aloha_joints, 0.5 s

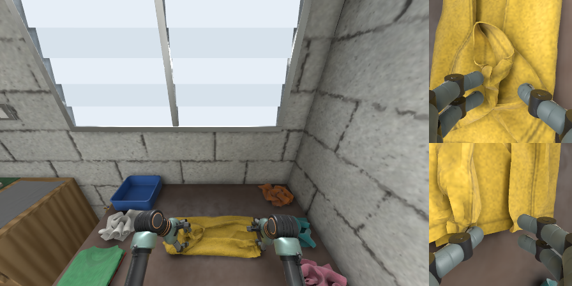R joints 5 -4 109 3 -90 0, 523 -191 42, 41 12 -90, 91 -2 41, 34, tips 0 -26 145, 12 25 147, -12 25 147. L joints 8 -4 105 21 -95 5, 510 125 45, 27 -41 -87, -96 -6 -27, 35, tips 0 27 146, 12 -25 147, -12 -25 147. Torso joints 762. Base. Head 0 28. Camera 144 0 712, 88 0 -47, 0 -100 0
[0.132, -0.062, 1.829, 0.363, -1.655, 0.092, 0.27, 0.000, 0.027, 0.146, 0.012, -0.025, 0.147, -0.012, -0.025, 0.147, 0.079, -0.071, 1.910, 0.057, -1.565, 0.000, 0.27, 0.000, -0.026, 0.145, 0.012, 0.025, 0.147, -0.012, 0.025, 0.147, 0.762, 0.000, 0.000, 0.000, 0.001, 0.487]

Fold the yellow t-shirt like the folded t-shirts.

[0.209, 0.009, 1.875, 0.467, -1.870, 0.190, 0.28, 0.000, 0.027, 0.146, 0.012, -0.025, 0.147, -0.012, -0.025, 0.147, 0.220, -0.082, 1.903, 0.010, -1.872, 0.014, 0.27, 0.000, -0.026, 0.145, 0.012, 0.025, 0.147, -0.012, 0.025, 0.147, 0.762, 0.000, 0.000, 0.000, 0.001, 0.490]
